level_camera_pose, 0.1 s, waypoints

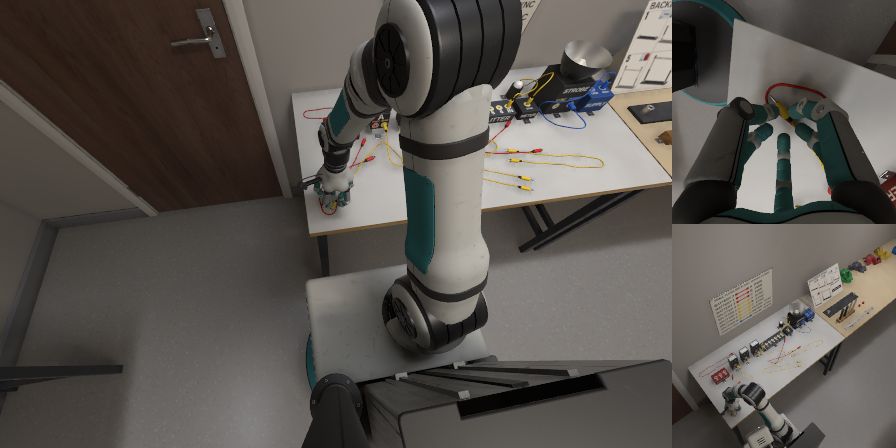R -5 735 455, -2 100 -5, 45 6 89, 30, tips 0 -23 146, 22 -7 147, 14 18 146, -14 19 147, -21 -7 146. Base. Camera 1539, 0 90 45, 100 0 0
R499684364498600495545506589030t500500500i500500500m500500500r500500500l500500500 B500500500

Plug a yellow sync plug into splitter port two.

R499686363497600494546506588030
